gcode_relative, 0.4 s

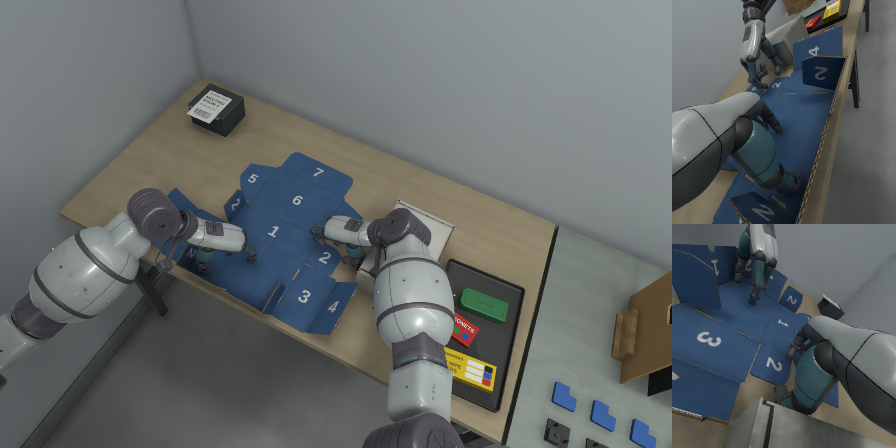R 806 -52 14, 1 14 -99, 12 98 14, 33, tips 23 21 139, 23 96 140, 9 54 93. L 651 153 22, 1 0 -100, -69 73 -1, 56, tips 22 -5 153, 21 -108 154, 8 -54 91. Base. Camera 284 -232 987, 52 18 -84, 45 -89 8

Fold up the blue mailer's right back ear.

T1 G91 G1 X0.1 Y10.1 Z-2.6 A0.0 B0.0 C0.0 S33.4
T2 G91 G1 X0.0 Y0.0 Z0.0 A0.0 B0.0 C0.0 S52.2
M100 (base) 0.0 -0.1 0.0
